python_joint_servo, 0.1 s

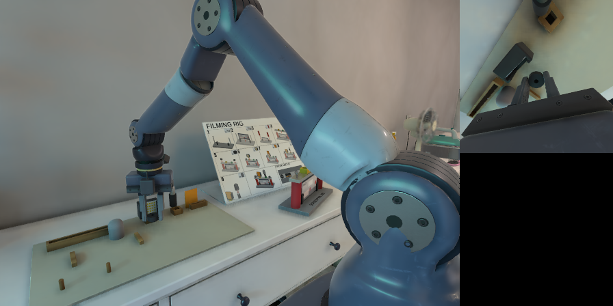R joints -13 52 70 0 57 44, 587 125 960, 1 1 -100, -52 -86 -1, 31. Torso joints 585. Base. Camera -45 331 1263, 79 -58 -21, -59 -80 -1
arm.servo_j([-0.230, 0.909, 1.221, 0.005, 1.001, 0.768])
arm.gripper.move(0.031)
torso.move(0.585)
base.move(0.000, 0.000, 0.000)

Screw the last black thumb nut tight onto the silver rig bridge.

arm.servo_j([-0.194, 0.850, 1.269, 0.007, 1.013, 0.592])
arm.gripper.move(0.024)
